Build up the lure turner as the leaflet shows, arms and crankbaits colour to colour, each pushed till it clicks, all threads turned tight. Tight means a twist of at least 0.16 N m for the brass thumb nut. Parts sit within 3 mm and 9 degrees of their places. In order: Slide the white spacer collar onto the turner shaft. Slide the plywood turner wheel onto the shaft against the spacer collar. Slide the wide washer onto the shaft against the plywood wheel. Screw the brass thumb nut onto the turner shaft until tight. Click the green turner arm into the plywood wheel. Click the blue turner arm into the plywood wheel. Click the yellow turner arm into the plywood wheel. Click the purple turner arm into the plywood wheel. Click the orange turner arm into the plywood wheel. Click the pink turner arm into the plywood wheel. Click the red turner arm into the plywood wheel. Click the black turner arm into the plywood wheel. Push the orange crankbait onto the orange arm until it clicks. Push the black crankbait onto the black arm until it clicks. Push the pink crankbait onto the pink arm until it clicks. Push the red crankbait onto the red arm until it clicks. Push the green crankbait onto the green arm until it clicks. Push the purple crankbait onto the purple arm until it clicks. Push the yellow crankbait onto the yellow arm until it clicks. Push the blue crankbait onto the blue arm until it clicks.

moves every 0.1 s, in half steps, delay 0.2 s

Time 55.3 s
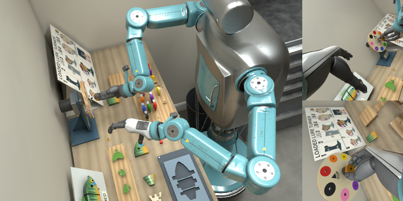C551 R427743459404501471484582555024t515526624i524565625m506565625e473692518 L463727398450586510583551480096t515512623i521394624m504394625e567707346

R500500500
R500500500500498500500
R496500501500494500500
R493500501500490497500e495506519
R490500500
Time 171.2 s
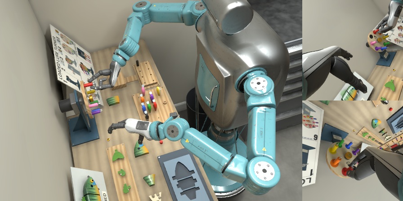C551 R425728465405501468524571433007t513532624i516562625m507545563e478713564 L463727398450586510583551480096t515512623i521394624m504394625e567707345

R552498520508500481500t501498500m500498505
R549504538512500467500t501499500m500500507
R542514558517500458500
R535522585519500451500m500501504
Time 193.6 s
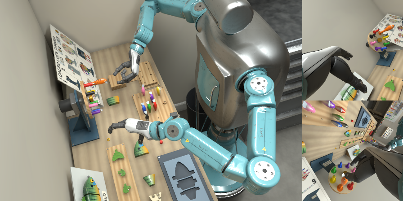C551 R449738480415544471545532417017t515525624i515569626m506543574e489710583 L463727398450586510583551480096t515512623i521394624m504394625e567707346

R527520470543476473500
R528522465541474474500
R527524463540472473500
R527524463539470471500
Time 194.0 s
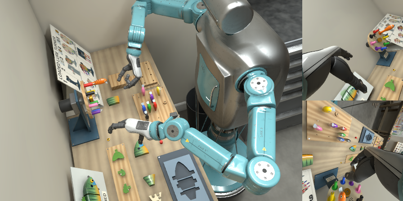C551 R455743474430567475565545439017t515525624i515569626m506543574e479704569 L463727398450586510583551480096t515512623i521394624m504394625e567707346

R527526463536468471500
R528526462533466471500
R527526463530466470500
R527528463529464472500
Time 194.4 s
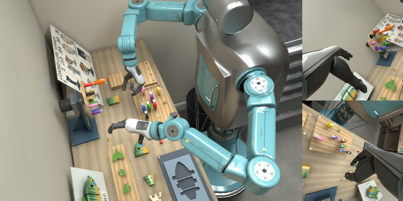C551 R461749466451585481585541468017t515525624i515569626m506543574e472702549 L463727398450586510583551480096t515512623i521394624m504394625e567707345

R527528463526462471500
R525528464523464471500e502504403
R523528468521466472500e508502408
R521530475520470476500
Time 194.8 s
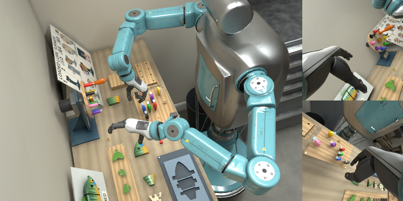C551 R468755459475596488597525499017t515525624i515569626m506543574e471704529 L463727398450586510583551480096t515512623i521394624m504394625e567707345

R522534480516474479500
R523536487513478481500
R522536492509480485500
R519532498506486488500
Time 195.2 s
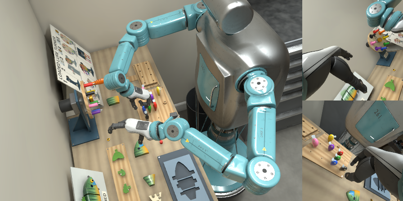C551 R473762455493600497597507521017t515525624i515569626m506543574e474708514 L463727398450586510583551480096t515512623i521394624m504394625e567706346

R514528501504490492500
R508518504502494496500
R504510502
hold
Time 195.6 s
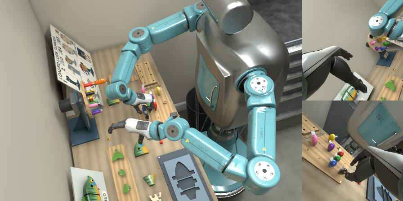C551 R477768455500600500596500529017t515525624i515569626m506543574e476712510 L463727398450586510583551480096t515512623i521394624m504394625e567706346

hold
hold
R500514500
R502528499500498500500
R502536499
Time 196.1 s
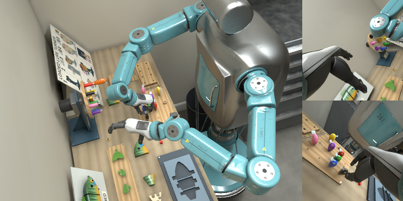C551 R477769455500600500596500529017t515525624i515569626m506543574e476713510 L463727398450586510583551480096t515512623i521394624m504394625e567706346

R500534500
R501530502
R500522500
R500510500
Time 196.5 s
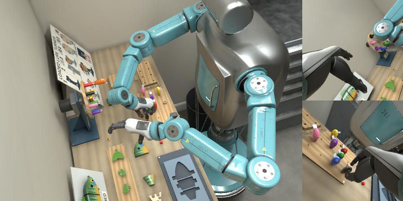C551 R477776455500600500595500530017t515525624i515569626m506543574e477716509 L463727398450586510583551480096t515512623i521394624m504394625e567706346

R500504500
hold
hold
hold
Rt500504501i500494500
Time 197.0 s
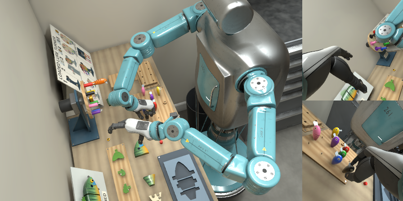C551 R477778455500600500595500530017t515525624i515569626m506543574e477717509 L463727398450586510583551480096t515512623i521394624m504394625e567706346

hold
Rt500505500i500494500
Rt500506500i500494500
Rt500506500i500494500
Rt500505500i501493500
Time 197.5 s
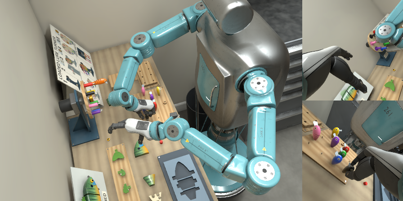C551 R477778455500600500595500530008t515530625i515562626m506543574e477717509 L463727398450586510583551480096t515512623i521394624m504394625e567706346

Rt500504498i501495498
Rt501509497i502490496m500500497
Rt501515495i502486494
Rt502515495i502486495m500500497
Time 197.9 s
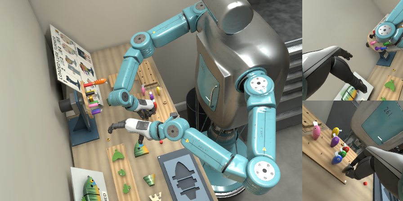C551 R477777455500600500595500530006t515531625i516560626m506543574e477717509 L463727398450586510583551480096t515512623i521394624m504394625e567706346

R500490500t502516495m500500497e497488500
R500474500m500500497e494480502
R493456498498504504500m500500497e490472510
R482440494496514511500m500500497e486464521
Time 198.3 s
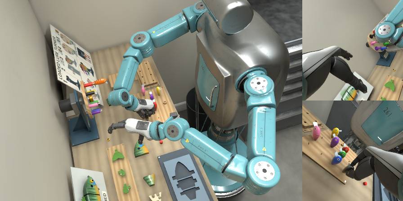C551 R477775455500600500595500530005t515532624i516559625m506544570e477715509 L463727398450586510583551480096t515512623i521394624m504394625e567706346

R470426491491524520500e481452531
R461416490487530526500m500500497e482444541
R460418491483534529500
R466432496477538532500m500500497
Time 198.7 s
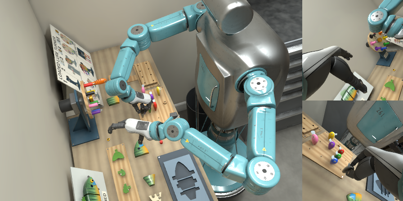C551 R471761453486599495598514515005t515532624i516559625m506544567e473706515 L463727398450586510583551480096t515512623i521394624m504394625e567707345

R474450503475538533500
R482462509472538533500
R486470511471538531500m500501499
R489474512467536529500
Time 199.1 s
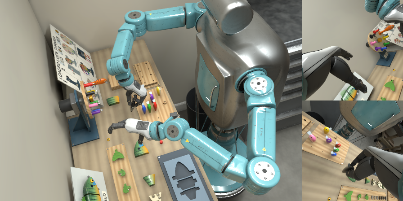C551 R464749453461591486592537485005t515532624i516559625m506544564e471698529 L463727398450586511583551480096t515512623i521394624m504394625e567707345

R489476512466534531500
R489476512464532529500
R489476512461530529500e510496566
R488478510460528527500
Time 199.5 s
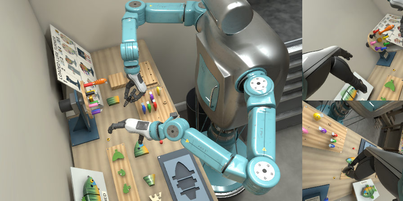C551 R461743455437575478574548453005t515532624i516559625m506545563e471697545 L463727398450586511583551480096t515512623i521394624m504394625e567707345

R488478510457526527500
R486478511455524527500
R486476511453520528500
R485476510453518528500
